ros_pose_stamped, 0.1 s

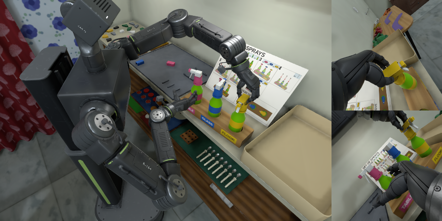R 366 131 984, 20 98 0, 98 -20 0, 81, tips 13 -11 103, 18 89 104, 3 89 105, -10 90 102, -23 85 87. L 587 -1 1052, 0 0 -100, -75 66 0, 23, tips 11 -21 104, 19 -56 105, 4 -56 105, -9 -36 47, -18 -35 43. Base. Camera 285 -564 1569, -1 70 -71, 100 -2 -4
right_pose: {position: {x: 0.3658, y: 0.1310, z: 0.9843}, orientation: {x: -0.547, y: -0.449, z: -0.547, w: 0.447}}
right_gripper: {position: 0.0806}
right_thumb: {thumb_x: 0.0131, thumb_y: -0.0109, thumb_z: 0.1031}
right_index: {index_x: 0.0179, index_y: 0.0894, index_z: 0.1039}
right_middle: {middle_x: 0.0033, middle_y: 0.0893, middle_z: 0.1053}
right_ring: {ring_x: -0.0101, ring_y: 0.0898, ring_z: 0.1018}
right_little: {little_x: -0.0233, little_y: 0.0850, little_z: 0.0873}
left_pose: {position: {x: 0.5869, y: -0.0014, z: 1.0518}, orientation: {x: -0.414, y: 0.910, z: -0.001, w: 0.000}}
left_gripper: {position: 0.0228}
left_thumb: {thumb_x: 0.0113, thumb_y: -0.0205, thumb_z: 0.1041}
left_index: {index_x: 0.0193, index_y: -0.0556, index_z: 0.1052}
left_middle: {middle_x: 0.0042, middle_y: -0.0561, middle_z: 0.1049}
left_ring: {ring_x: -0.0089, ring_y: -0.0357, ring_z: 0.0468}
left_little: {little_x: -0.0182, little_y: -0.0352, little_z: 0.0430}
base: {forward: 0.0000, left: 0.0000, turn_left: 0.000}

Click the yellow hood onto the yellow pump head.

right_pose: {position: {x: 0.3670, y: 0.1309, z: 0.9838}, orientation: {x: -0.548, y: -0.449, z: -0.546, w: 0.447}}
right_thumb: {thumb_x: 0.0130, thumb_y: -0.0111, thumb_z: 0.1035}
right_index: {index_x: 0.0178, index_y: 0.0905, index_z: 0.1039}
right_middle: {middle_x: 0.0034, middle_y: 0.0895, middle_z: 0.1053}
right_ring: {ring_x: -0.0100, ring_y: 0.0903, ring_z: 0.1015}
right_little: {little_x: -0.0235, little_y: 0.0871, little_z: 0.0861}
left_pose: {position: {x: 0.5878, y: -0.0012, z: 1.0413}, orientation: {x: -0.414, y: 0.910, z: 0.000, w: 0.000}}
left_gripper: {position: 0.0083}
left_thumb: {thumb_x: 0.0138, thumb_y: -0.0464, thumb_z: 0.0953}
left_index: {index_x: 0.0179, index_y: -0.0428, index_z: 0.1010}
left_middle: {middle_x: 0.0041, middle_y: -0.0447, middle_z: 0.1007}
left_ring: {ring_x: -0.0087, ring_y: -0.0355, ring_z: 0.0468}
left_little: {little_x: -0.0179, little_y: -0.0352, little_z: 0.0430}
